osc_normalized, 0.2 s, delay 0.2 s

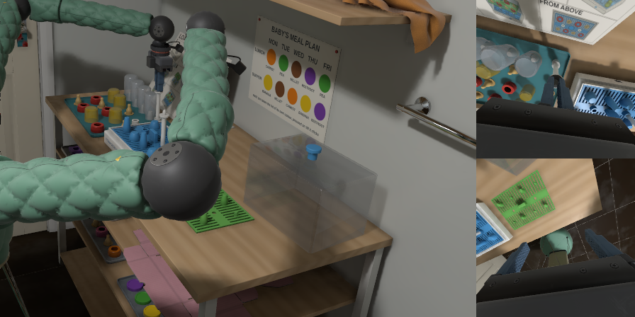R 600 -129 313, 0 0 -100, 0 -100 0, 110. L 653 580 151, 0 0 -100, 22 -98 0, 8. Camera 257 -1306 798, 33 85 -42, 94 -31 10

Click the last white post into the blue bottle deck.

[-0.001, -0.002, 0.000, 0.000, 0.000, 0.000, -1.00, -0.070, -0.168, 0.161, 0.000, 0.000, 0.000, 0.99]
